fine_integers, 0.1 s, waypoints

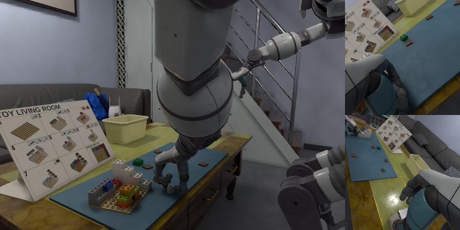R 543 -458 276, 0 0 -100, 70 71 0, 50, tips 22 23 153, 30 93 155, 6 93 154. L 482 311 17, 1 0 -100, -100 9 -1, 14, tips 24 -34 133, 26 -82 135, 9 -54 93. Camera 105 865 369, 55 -82 -16, -83 -56 1
54277,-45820,27613,11923,29039,42,4990,2172,2271,15315,2982,9300,15479,587,9301,15441,48235,31067,1677,-21117,23157,-67,1375,2445,-3416,13289,2583,-8234,13548,851,-5428,9326

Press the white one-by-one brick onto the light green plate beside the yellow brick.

54262,-45832,27623,11924,29036,42,5024,2170,2296,15314,2980,9324,15493,584,9283,15353,48195,31022,2118,-21026,23254,-61,518,2445,-3808,13291,2656,-7366,13548,850,-5368,9290
